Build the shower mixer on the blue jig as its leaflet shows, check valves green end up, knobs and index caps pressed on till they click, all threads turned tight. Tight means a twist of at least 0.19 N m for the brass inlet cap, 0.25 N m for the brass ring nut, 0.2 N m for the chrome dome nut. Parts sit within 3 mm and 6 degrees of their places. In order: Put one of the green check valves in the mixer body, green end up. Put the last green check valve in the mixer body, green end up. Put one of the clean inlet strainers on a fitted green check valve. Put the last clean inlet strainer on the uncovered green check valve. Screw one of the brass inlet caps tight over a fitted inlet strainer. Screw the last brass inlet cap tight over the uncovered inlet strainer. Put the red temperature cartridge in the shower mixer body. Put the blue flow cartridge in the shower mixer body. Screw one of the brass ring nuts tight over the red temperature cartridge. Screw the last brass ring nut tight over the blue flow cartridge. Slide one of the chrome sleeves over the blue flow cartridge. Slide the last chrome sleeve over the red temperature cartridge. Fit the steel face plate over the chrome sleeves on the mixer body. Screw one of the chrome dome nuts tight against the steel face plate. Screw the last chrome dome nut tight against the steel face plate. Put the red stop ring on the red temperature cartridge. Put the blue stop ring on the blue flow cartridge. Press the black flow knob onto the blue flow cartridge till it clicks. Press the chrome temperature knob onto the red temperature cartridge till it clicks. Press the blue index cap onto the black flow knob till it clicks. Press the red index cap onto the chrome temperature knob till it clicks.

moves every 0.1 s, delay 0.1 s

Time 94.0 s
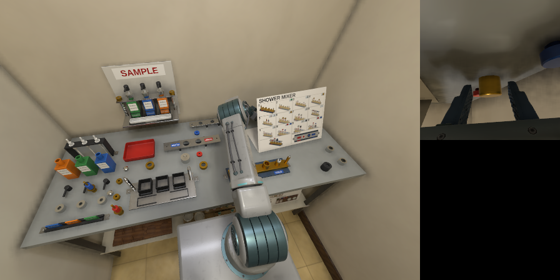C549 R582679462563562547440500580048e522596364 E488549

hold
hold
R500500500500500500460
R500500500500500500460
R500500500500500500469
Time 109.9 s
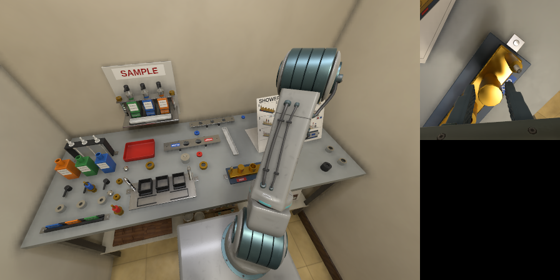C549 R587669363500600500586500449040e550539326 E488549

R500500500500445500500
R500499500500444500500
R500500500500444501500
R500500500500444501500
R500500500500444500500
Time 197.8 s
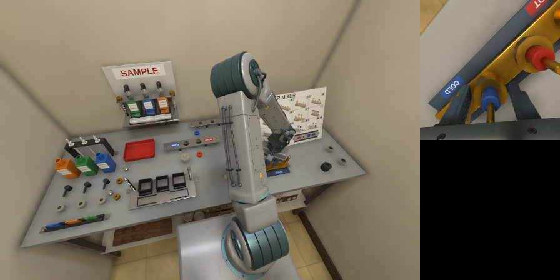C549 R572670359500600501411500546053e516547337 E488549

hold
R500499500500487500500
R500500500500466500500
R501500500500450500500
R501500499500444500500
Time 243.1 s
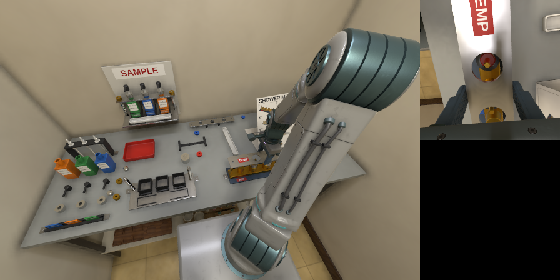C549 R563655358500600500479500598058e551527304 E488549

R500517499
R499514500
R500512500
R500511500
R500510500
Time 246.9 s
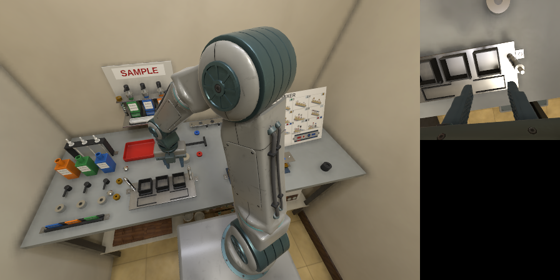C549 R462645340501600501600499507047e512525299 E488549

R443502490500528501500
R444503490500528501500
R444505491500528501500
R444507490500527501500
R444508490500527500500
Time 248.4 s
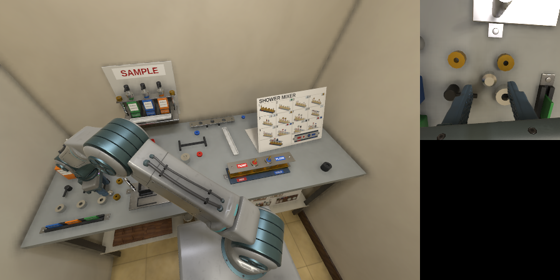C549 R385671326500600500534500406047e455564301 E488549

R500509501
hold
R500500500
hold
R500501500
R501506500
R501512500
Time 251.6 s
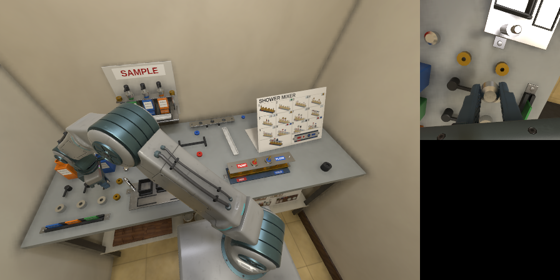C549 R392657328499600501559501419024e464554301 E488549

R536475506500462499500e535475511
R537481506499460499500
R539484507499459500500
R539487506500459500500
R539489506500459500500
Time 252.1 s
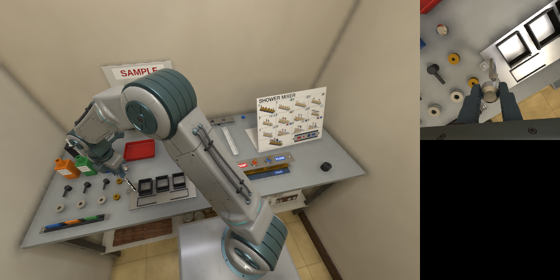C549 R411645331499600500597501476024e482540306 E488549

R539493506500459499500
R539495507500459499500
R539496507500458499500
R539497507500458500500
R539499506500458500500
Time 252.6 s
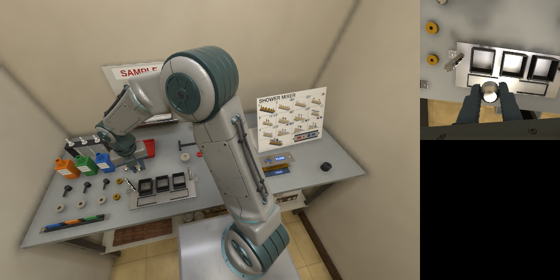C549 R432641335499600501587500549024e499532307 E488549

R540499506500458499500
R540500506500458499500
R539502507500458500500
R539503507500458500500
R539503506500459499500
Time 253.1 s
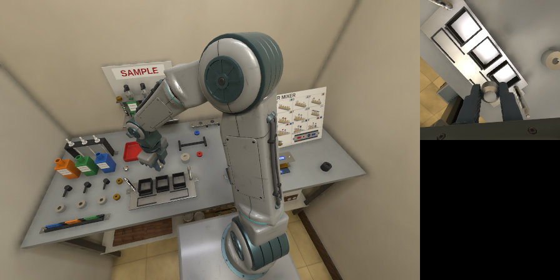C549 R452641338499600501530499595024e513527305 E488549

R539504506500459499500
R539505506500458500500
R539506507500458500500
R539506507500458500500
R539506506500458499500
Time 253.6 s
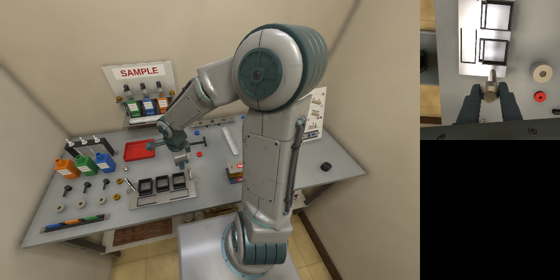C549 R473644341500600501457499590024e524525303 E488549

R539507506500458499500e522499500
R539508506500459500500
R539509507500459500500
R539509506500458500500
R538509506500458500500
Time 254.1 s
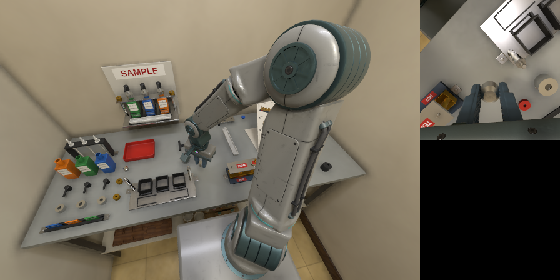C549 R493648345500600501407500536024e535525302 E488549

R539510506500459500500
R539511506500459500500
R538512506500459499500e536510507
R537512506500460499500e549517510
R533511506500464500500e556522510
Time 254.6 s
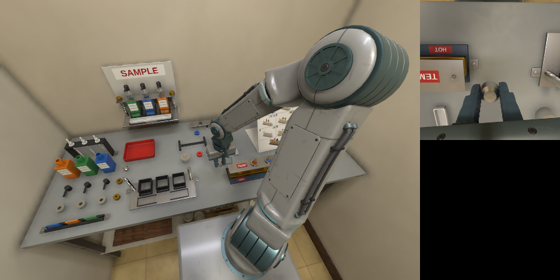C549 R514653348500600500407500463024e551528305 E488549

R529510505500470500500e554525508
R519508503500479500500e541522505
R511506502500488500500e527516504
R505503501500495500500e513508502
Re505503501
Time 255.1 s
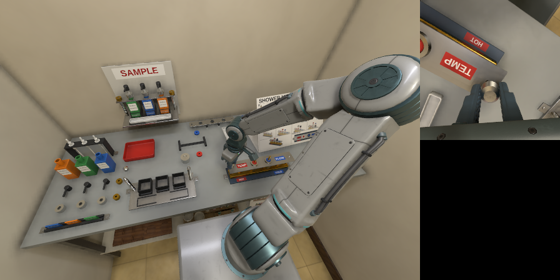C549 R526658350500600500434500425024e574539309 E488549

hold
hold
R500503500500499500500e503503503
R500506499e506507506
R500508499500500500500e508509508
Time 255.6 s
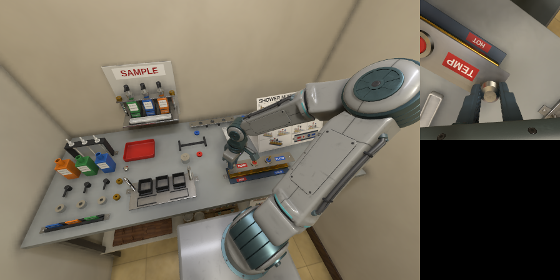C549 R527659350500600500435500424024e576540310 E488549

R500508500e507509507
Re504506505
hold
R500501499
hold
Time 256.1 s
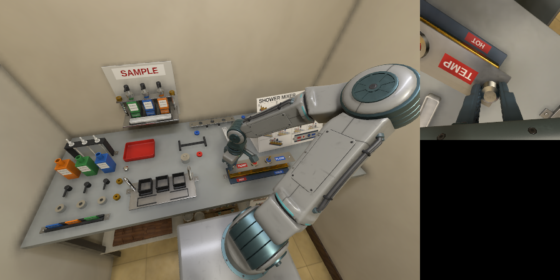C549 R527662350500600500435500424024e579543312 E488549

R500501499500504500500
R500501499500523500500
R500501499500543500500
R500501499500554500500
R500501499500557500500
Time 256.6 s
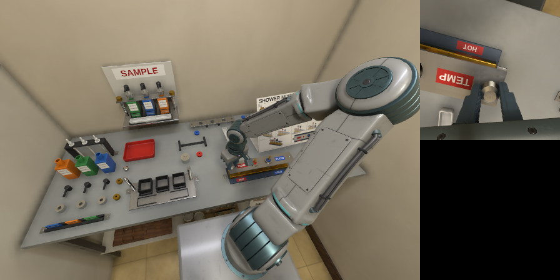C549 R527662350500600501411500455024e575540312 E488549

R500501499500558499500
R500501499499557499500
R500501499499557500500
R500501500500557500500
R500501500500558499500
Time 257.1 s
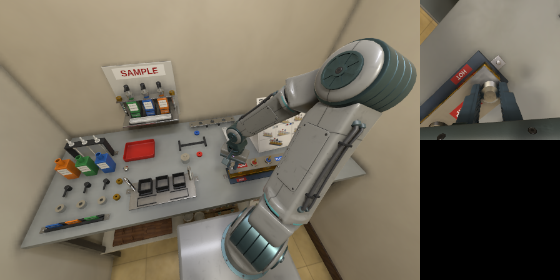C549 R526662350500600500415500553024e560533310 E488549

R500501500500557499500
R500500500500557500500
R500500500500557500500e484496499
R500500500500557500500
R500500500500557500500
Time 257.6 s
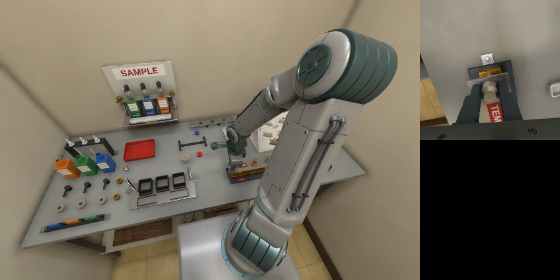C549 R526662350500600501502499600024e549529309 E488549

R500500500500557500500
R500500500500556500500
R500500500500556500500
R500500500500556500500
R500500500500556500500
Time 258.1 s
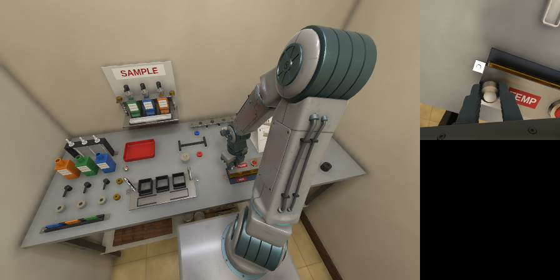C549 R526662350500600501586499551024e541527308 E488549

R500500500500556500500
R500500500500557500500
R501500500500557500500
R501500500500556500500
R501500500500556500500e491500500
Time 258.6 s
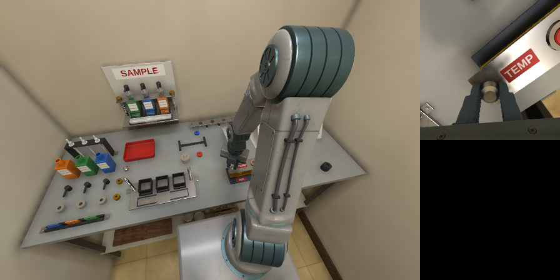C549 R527662350500600501588500453024e533527308 E488549

R501500500500556500500
R501500500500556500500
R500500500500557499500
R500500500500557499500
R500500500500556500500
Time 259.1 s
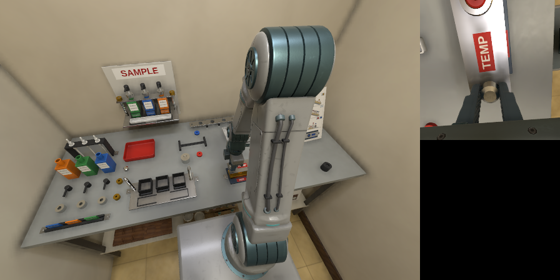C549 R527662350501600500506500400024e527526307 E488549

R500500499500556500500
R500500499500556500500
R500500499500553499500e491501499
R500500500500534499500
hold
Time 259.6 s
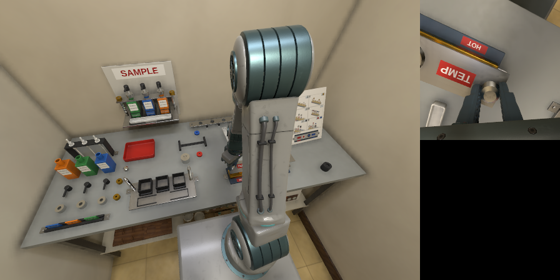C549 R526662350501600500421500439024e521527307 E488549

hold
R501500500501500500500
hold
hold
R501500500500500500510
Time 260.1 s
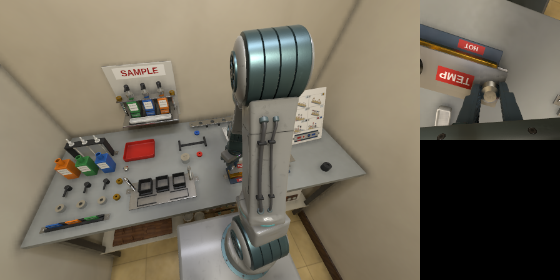C549 R526662350500600501418500442024e521527307 E488549

hold
hold
hold
R499500500500496500500
R500500500500477500500
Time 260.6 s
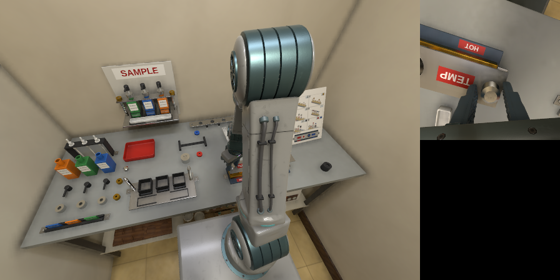C549 R527662350500600501418500442034e521527307 E488549

R500500500500457500500
R500500500500446500500
R500500500500444500500
R500500500499444500500
R500500500499444500500
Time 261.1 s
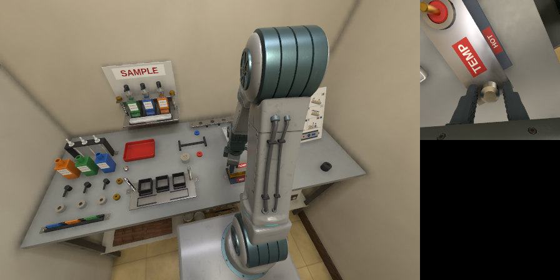C549 R527662350500600501486501401034e526526307 E488549

R500500500500443500500
R500500500500443500500
R500500500500444500500
R500500501499444500500
R500500500499444500500
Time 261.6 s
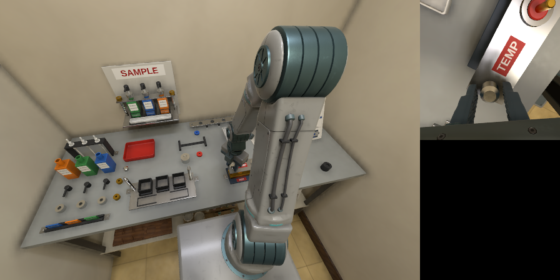C549 R527662350501600501577500437034e531526307 E488549

R500500500500444501500
R500500500500444501500
R500500500500443500500
R499500500500443500500
R499500500500444500500e517502501
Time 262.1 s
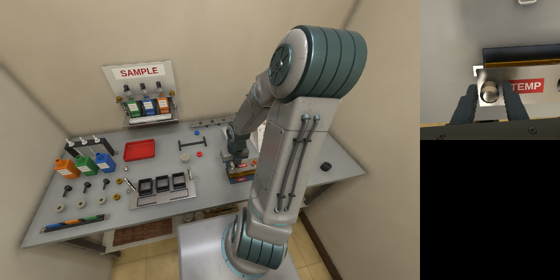C549 R526662350500600501594499533034e537527308 E488549

R500500500500444500500
R501500500500444500500
R500500499500444500500
R500500499500444500500
R500500500500444500500
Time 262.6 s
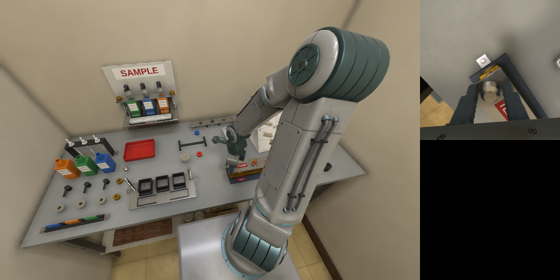C549 R526662350500600501521499598034e546528309 E488549

R500500500500444500500
R500500500500443500500
R500500499500443500500
R500500500500444500500e525509503
R500500500500444500500
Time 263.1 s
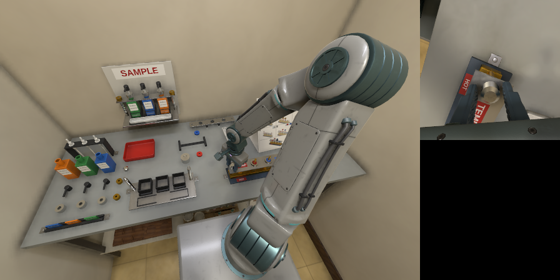C549 R526662350501600501427500569034e555531309 E488549

R501500500500444500500
R500500499500444500500
R500500500500444500500
R500500500500444500500
R501500500500444500500
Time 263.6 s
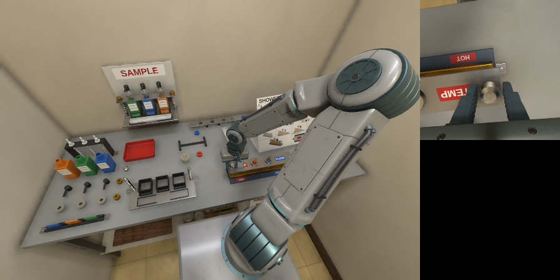C549 R527662350501600501403501474034e569537311 E488549

R500500500500447500500
R500500500500466500500
R500500501500487500500
hold
hold
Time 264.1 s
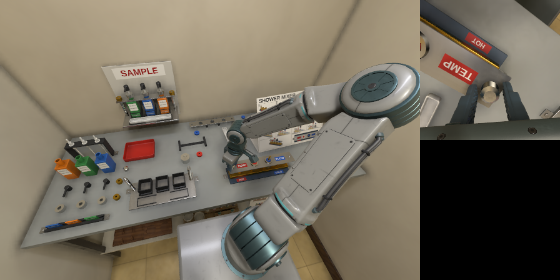C549 R527662350501600501436501423034e578543312 E488549

R500500500499501500466
hold
R500500500500500500500
hold
hold
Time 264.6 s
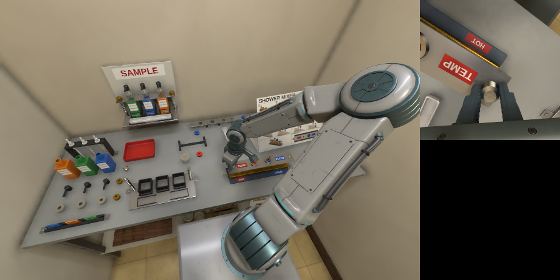C549 R527662350501600500435501424024e578543312 E488549

hold
R500501500500523500500
R500501499500545500500
R500501499500556500500
R500501500500557500500
R500501500500557500500
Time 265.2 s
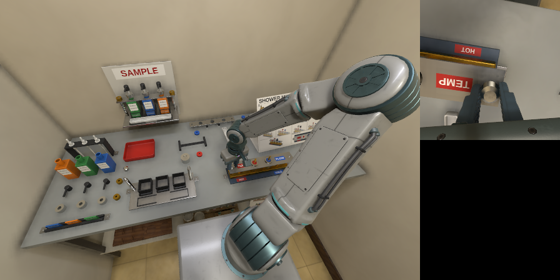C549 R527662350500600500406500465024e572538311 E488549

R500501500500556500500e476488497
R500501500500556500500
R500501500500557500500
R500501500500557499500
R500501500499557499500
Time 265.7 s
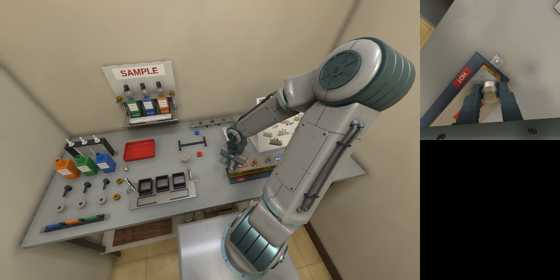C549 R526662350500600501421499562024e558532310 E488549

R500501500499556500500
R500501500500556500500
R500501500500556500500
R500501500500557500500
R500501500500557500500
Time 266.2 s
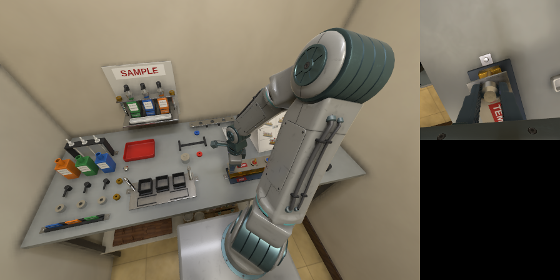C549 R526662350500600501512499599024e547528309 E488549

R500501500499556500500e487498501
R500501500499556500500
R501501500500556500500
R501501500500557499500
R501501500500557500500
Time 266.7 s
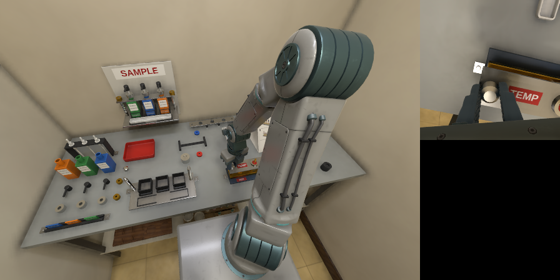C549 R526662350500600501591500542024e539527308 E488549

R501501500500556500500
R501501500500556500500
R501501500500556500500e491500500
R500501500500557500500
R500501500500557500500
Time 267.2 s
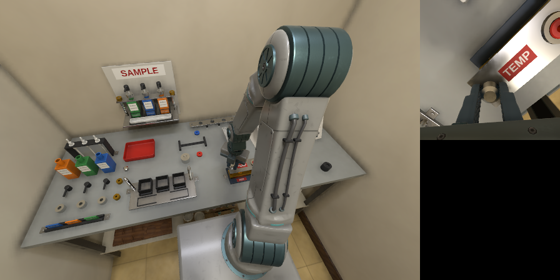C549 R527662350500600501583500444024e533527308 E488549

R500501500500556500500
R500501500500556500500
R500501500500556500500
R500501500500556500500
R500501500500556499500
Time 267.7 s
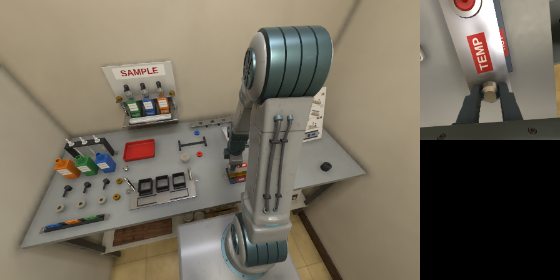C549 R527662350500600501496501400024e526526307 E488549

R500501500500557499500
R500501500500553500500e491501500
R500501500500534500500
hold
hold
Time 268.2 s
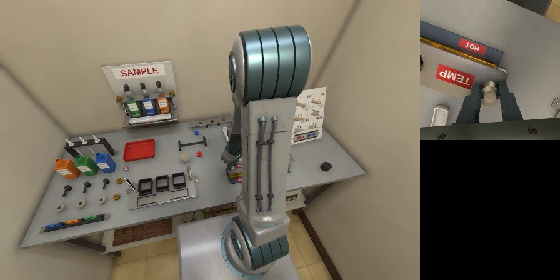C549 R526662350500600500419500441024e521527307 E488549

hold
R500500500500500500510
R500500500500500500509
hold
hold
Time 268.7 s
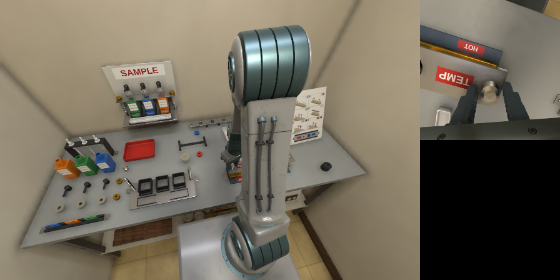C549 R526662350500600500418500443033e521527307 E488549

R501500500500487500500
R501500500500465500500
R500500500500450500500
R500500500500444500500
R500500500500444500500
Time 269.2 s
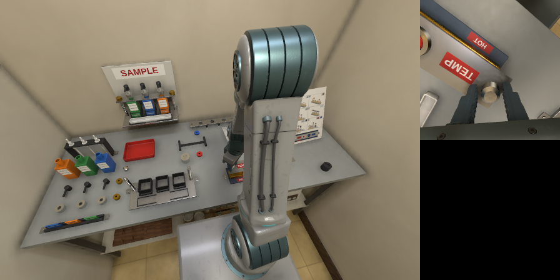C549 R527662350500600500448501415033e523527307 E488549

R500500500499444500500
R500500500499443500500
R500501501500443501500
R500500500500444501500
R500500500500444500500e515500502
